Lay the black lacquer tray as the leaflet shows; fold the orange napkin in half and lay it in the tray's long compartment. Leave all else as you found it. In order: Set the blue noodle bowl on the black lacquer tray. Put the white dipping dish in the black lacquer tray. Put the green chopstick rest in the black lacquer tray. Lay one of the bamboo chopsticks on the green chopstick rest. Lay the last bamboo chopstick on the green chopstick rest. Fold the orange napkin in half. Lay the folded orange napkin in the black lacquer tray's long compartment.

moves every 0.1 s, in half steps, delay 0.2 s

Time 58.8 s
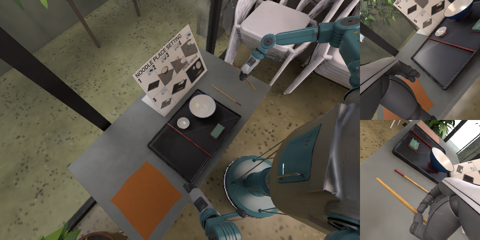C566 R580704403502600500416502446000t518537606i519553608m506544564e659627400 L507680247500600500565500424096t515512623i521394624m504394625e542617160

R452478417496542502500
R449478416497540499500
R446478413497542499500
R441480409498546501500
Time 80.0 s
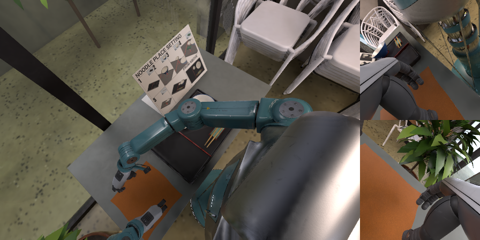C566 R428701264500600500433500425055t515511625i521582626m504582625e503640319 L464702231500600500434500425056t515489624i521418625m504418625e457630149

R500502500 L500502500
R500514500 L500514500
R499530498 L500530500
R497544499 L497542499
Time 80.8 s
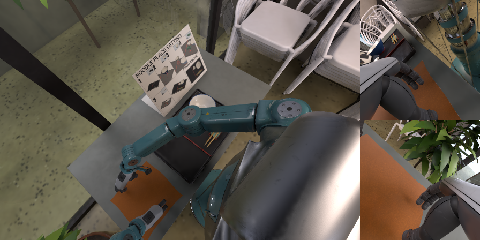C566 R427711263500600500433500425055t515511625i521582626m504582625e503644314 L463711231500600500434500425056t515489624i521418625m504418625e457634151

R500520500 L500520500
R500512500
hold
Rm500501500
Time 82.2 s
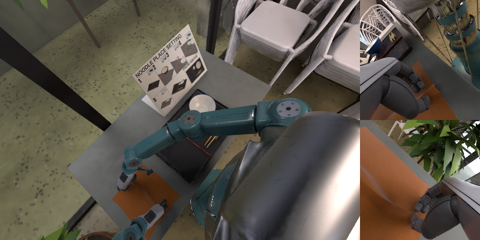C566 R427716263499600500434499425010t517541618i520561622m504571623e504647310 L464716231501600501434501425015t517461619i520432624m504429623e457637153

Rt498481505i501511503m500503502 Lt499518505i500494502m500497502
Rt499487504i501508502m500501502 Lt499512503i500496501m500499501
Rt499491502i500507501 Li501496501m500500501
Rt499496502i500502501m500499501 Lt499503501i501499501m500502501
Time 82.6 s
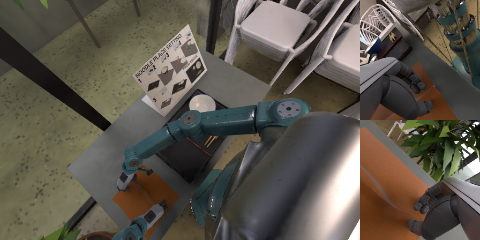C566 R427715263499600499434499425024t516529623i521567625m504570625e504647310 L463715231500600501434501425026t516472623i521432624m504429625e457637153

Rt499496501i500499500m500499500 Lt500499500m500500501
Rt499499501m500498500 Lt500490498i500505499m500503499
Rt500504499i500496499 Lt502478494i499512497m500507498
Rt501515495i500489497m500494498 Lt503470489i499519494m500511497
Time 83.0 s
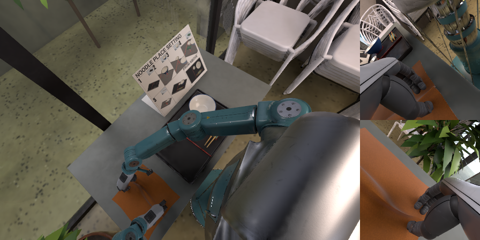C566 R427715263499600499434499425026t515528624i521569626m504569625e504647310 L463715232500600501434501425026t516472624i521432625m504430625e457636153

Rt503526490i499482494m500490496 Li499519494m500509497
Rt503528488i499482494m501489496 Lt501486493i500515495m500507498
Rt502518492m501491498 Lt502486494i500516495m500506499
Rt502516493i500488496m500494499 Lt502486493i500517494m500505499
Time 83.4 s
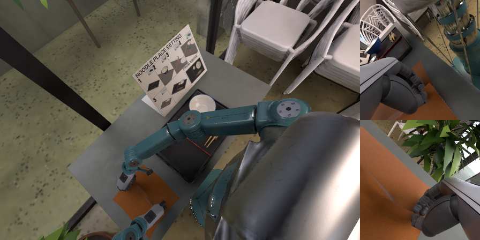C566 R427716263499600500434499425001t517544619i521558622m504563623e504647310 L464716231500600501434501425000t516452618i520439623m504439622e457637153

Rt502515493i500487495 Lt502486494m500505499
Rt502515493m500494498 Lt501490496i499514495m500504499
Rt501512495i499488496 Lt500495499i499511497m500502500
Rt500508498i499491498m500496499 Lt499500501i499508499m500500501
Rt500504500i499493499m500497500 Lt499503502i499506499m500499501
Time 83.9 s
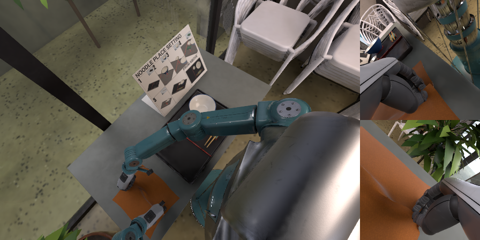C566 R427716263500600500434499425000t517546619i521558623m504559623e504647310 L463715232500600501434501425000t517452620i521439624m504442623e457637153

Rt499500501i500496499m500498500 Lt499504502i500504499
R499506503502500499500t499498501i500497499m500500501 Lt499504502i500503499
Rt499497502i500498500 Lt499505502i500502500m500499501
Rt499496502i500499500m500501501
Rt500503499i500496499m500499500 Lt500496499i500506499m500502500
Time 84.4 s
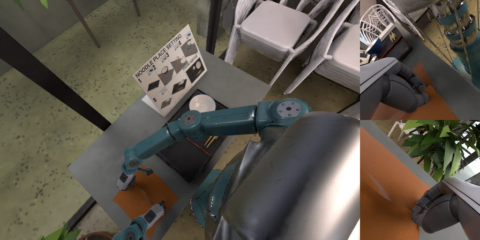C566 R427715263500600500434499425000t516545621i521557624m504557624e504647310 L464715232500600501434501425001t516457622i521440625m504441624e457637153

Rt501511496i499491497m500496499 Lt501489496i500510497m500504499
Rt501512495 Lt502485494i500512496m500506498
Ri499492497m500496499 Li499513496
Ri500491497
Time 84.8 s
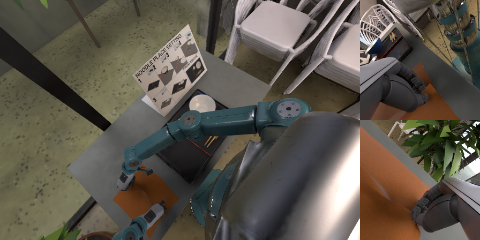C566 R427715263499600500434499425000t516547621i521555624m504556624e504647310 L464715232500600501434501425000t515455622i521441625m504442624e457637153

hold
Rt502508497m500498499 Lt503488495i499513495m501504498
Rt502509497
R499504503 L496508493
R501502502i499490496m501498499 L496504493
R501496502m501497499 L497500495
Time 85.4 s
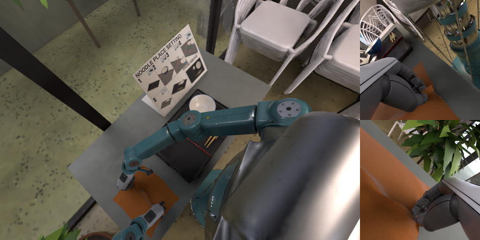C566 R427715263499600500434499425000t514548621i522555624m504554623e504647310 L464715232501600501434501425000t515455622i521442625m505444624e457637153

R501492502 L498494496
R500482500t503509496 L497484499
R502476499 L498476501
R502472499 L498472501
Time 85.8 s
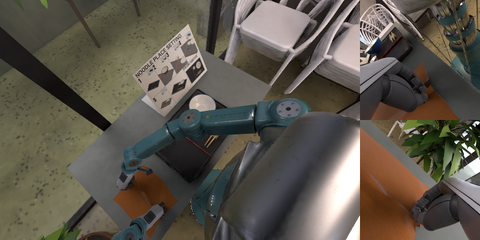C566 R427714263500600500434500425000t514548621i522555624m505552623e504646311 L463714231500600500434500425000t515455622i521442625m505444624e457636152

R502474499 L499474503
R502480499 L499480503
R502490499t500495503i499498501m499499502 L498488501m500503499
R500496500t500496503
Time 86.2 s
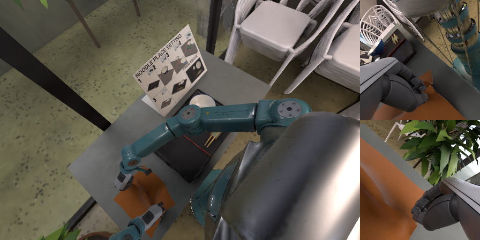C566 R427708263500600500434500425000t515548621i522555624m505553623e503644314 L463709231500600500434500425000t515455622i521442625m505444624e457634151

Rt500496503i499496501m500498502
Rt501500500i500496499m500499500
Rt501502499i500495498m500498499
hold
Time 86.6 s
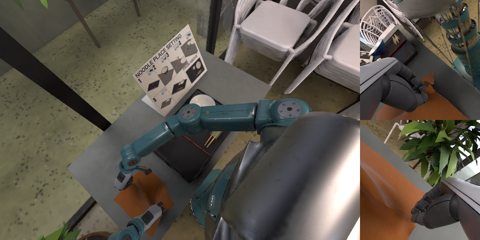C566 R427708263500600500434500425000t515544624i521555627m504551626e503643315 L463707231500600500434500425000t514455622i521442625m504444624e457633151

Rt500503499i500496498
R500500500 L500500500
Ri499496499
R500498500t500499500i499500500m500503500 L500502500
R500496500t500485502i500512501m500513501 L500506500
R500494500t500471502i501521501m499523502 L500508500
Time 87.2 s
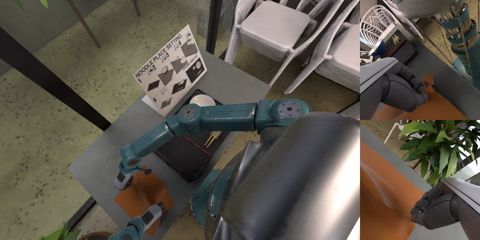C566 R427707263500600500434500425000t515544624i521554626m504551625e503643315 L463707231500600500434500425000t514455622i521442625m504444624e457633151

R500492500t501472500i500522499m500524500 L500508500
R500492500t500480499i500518499m501516499 L500510500
R500492500m501511499 L500510500
R500492500 L500508500
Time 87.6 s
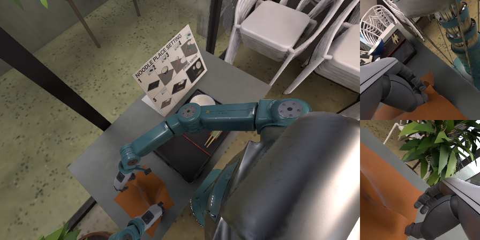C566 R427706263500600500434500425041t515518625i522574626m503574626e503643316 L463709231500600500434500425000t514455622i521442625m504444624e457634151

R500492500 L500508500
R500494500 L500510500
R500494500 L500510500
R500492500 L500508500
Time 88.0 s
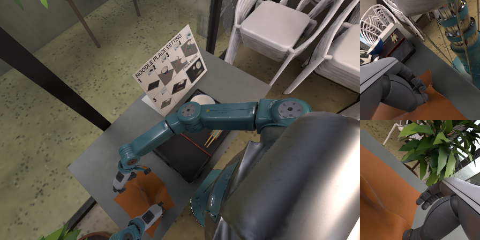C566 R427704263500600500434500425055t515512624i522582626m504582625e503642317 L463711231500600500434500425000t514455622i521442625m504444624e457635152

R500492500 L500508500
R500492500 L500508500
R500492500 L500508500
L500506500
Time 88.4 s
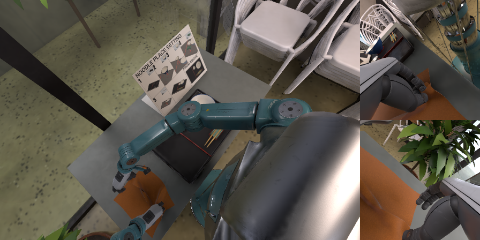C566 R427703263500600500434500425055t515512624i522582626m504582625e503641317 L463713231500600500434500425000t514455622i521442625m504444624e457636152

hold
R500500500
hold
Rt500502500i500499500m500499500
R501508497t500506500i500495500m500495500
R503522492500498500500
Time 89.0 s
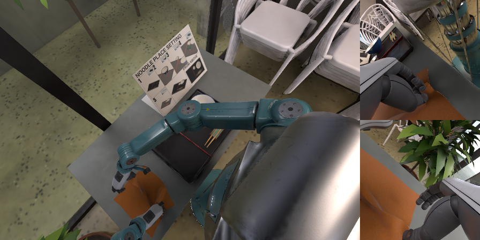C566 R427702263500600500434500425055t515512624i522582626m504582625e503641318 L463714231500600500434500425000t514455622i521442625m504444624e457636152

R505538487500496500500t500502500i500499500m500499500
R505548482500494500500t501510498i499494499m500497499
R505546487500494500500t501500500i500499500m500499500
R503534492t501507499i500494499m500496499
